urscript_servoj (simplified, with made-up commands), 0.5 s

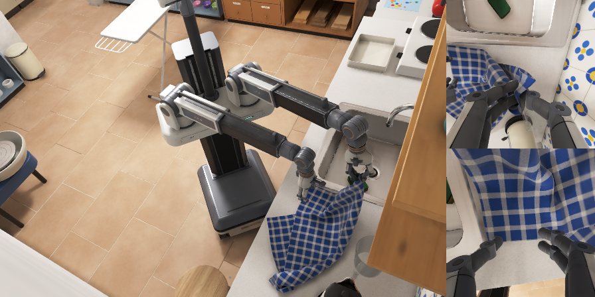R joints -36 91 268 0 -86 88, 628 244 967, 7 5 -100, 61 -79 1, 55, tips 0 -37 146, 12 35 147, -12 35 147. L joints 18 106 269 0 -91 -154, 740 399 1155, 25 8 -96, 68 69 23, 0, tips 0 4 144, 12 -10 145, -12 -8 146. Torso joints 689. Camera 1329 -107 2336, -62 4 -78, 28 94 -17
right: servoj([-0.6239, 1.5900, 0.268, -0.0055, -1.5017, 1.5322])
right: rq_move(144)
right: set_thumb([0.000, -0.037, 0.146])
right: set_index([0.012, 0.035, 0.147])
right: set_middle([-0.012, 0.035, 0.147])
left: servoj([0.3195, 1.8562, 0.269, 0.0003, -1.5893, -2.6812])
left: rq_move(255)
left: set_thumb([0.000, 0.004, 0.144])
left: set_index([0.012, -0.010, 0.145])
left: set_middle([-0.012, -0.008, 0.146])
set_torso([0.689])

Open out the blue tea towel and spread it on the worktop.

right: servoj([-0.6334, 1.5529, 0.268, -0.1188, -1.4639, 1.5530])
right: set_thumb([0.000, -0.036, 0.146])
right: set_index([0.012, 0.036, 0.146])
left: set_thumb([0.000, -0.023, 0.126])
left: set_index([0.012, 0.010, 0.135])
left: set_middle([-0.012, 0.014, 0.134])
